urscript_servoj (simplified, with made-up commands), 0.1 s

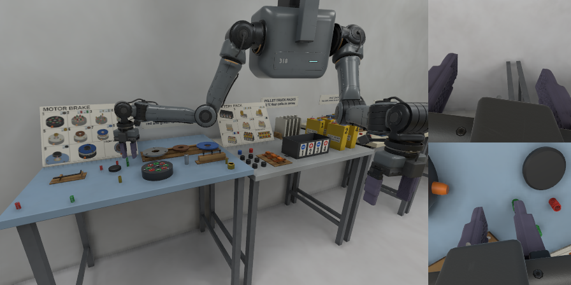R joints 1 19 103 81 -30 -101 -62, 0 -735 903, 0 0 -100, -19 -98 0, 34. L joints 26 -10 -26 75 13 -102 14, 533 25 944, 0 0 -100, 0 -100 0, 94. Torso joints 552. Base. Camera 906 -497 1238, -94 16 -31, 17 99 0
right: servoj([0.0204, 0.3267, 1.7963, 1.4146, -0.5189, -1.7548, -1.0792])
right: rq_move(164)
left: servoj([0.4455, -0.1709, -0.4491, 1.3083, 0.2343, -1.7866, 0.2468])
left: rq_move(0)
set_torso([0.552])
set_base([0.000, 0.000, 0.0000])

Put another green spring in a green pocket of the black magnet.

right: servoj([-0.0166, 0.3816, 1.8176, 1.3304, -0.4993, -1.7254, -1.0768])
left: servoj([0.4466, -0.1705, -0.4496, 1.3073, 0.2343, -1.7864, 0.2473])
set_base([0.000, 0.000, 0.0002])
